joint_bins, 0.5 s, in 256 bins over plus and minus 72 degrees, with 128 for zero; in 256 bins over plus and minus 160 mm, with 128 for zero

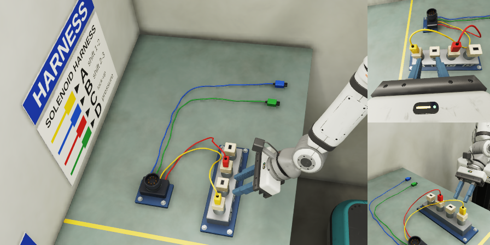R joints -26 23 128 47 -22 -24, 586 185 115, 73 5 -68, 0 -100 -7, 34. Torso joints 527. Camera 504 786 1210, 18 -57 -80, -98 -16 -12

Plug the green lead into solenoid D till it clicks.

158 122 123 106 181 131 78 128
